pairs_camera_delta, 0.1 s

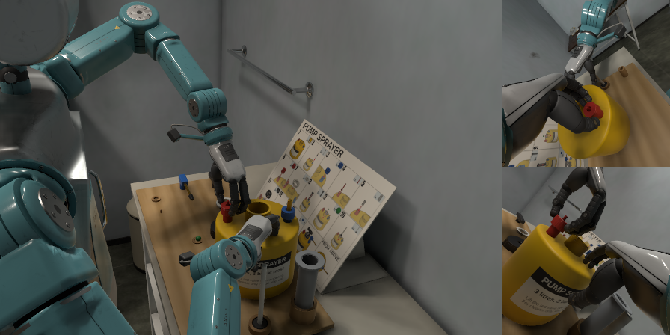R 24 169 852, 23 52 82, 42 -81 40, 70, tips 15 4 124, 24 89 125, 6 89 125. L -51 81 897, -5 88 47, -63 -40 67, 36, tips 15 -22 124, 23 -72 125, 7 -73 125. Base. Camera 696, 5 -88 -47

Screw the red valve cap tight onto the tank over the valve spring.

R: position x=+0 y=+10 z=+3 rotation rx=-1.5 ry=-0.4 rz=+1.1 grip=-15 thumb thumb_x=+0 thumb_y=+0 thumb_z=+0 index index_x=+0 index_y=+0 index_z=+0 middle middle_x=+0 middle_y=-12 middle_z=+0 | L: position x=-1 y=+1 z=+0 rotation rx=+0.5 ry=-10.6 rz=-5.6 grip=-1 thumb thumb_x=+0 thumb_y=+0 thumb_z=+0 index index_x=+0 index_y=+0 index_z=+0 middle middle_x=+0 middle_y=+0 middle_z=+0 | base forward=+0 left=+0 turn_left=+0.0
